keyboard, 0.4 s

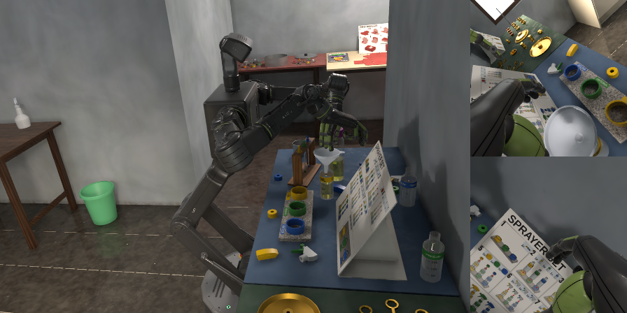R 304 526 1171, 11 99 0, 99 -11 1, 82, tips 15 -2 124, 24 95 125, 7 96 125, -10 40 66, -21 40 59. L 283 589 1377, -5 100 -3, 38 5 92, 96, tips 15 22 118, 21 -114 119, 4 -115 120, -13 -116 116, -28 -111 98. Base. Camera 1642, -5 41 91, 99 11 0

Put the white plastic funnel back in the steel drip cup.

L> f42
